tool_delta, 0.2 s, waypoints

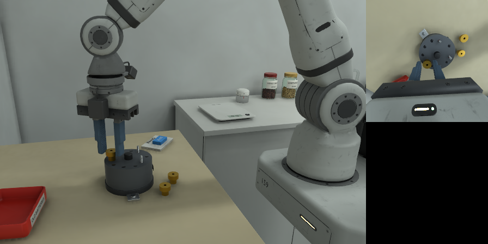R -147 256 580, 0 100 0, 96 0 -29, 29. Base. Camera 343, 0 32 95, 100 -1 0

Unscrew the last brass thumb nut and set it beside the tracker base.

R500500500500500551500 B500500500
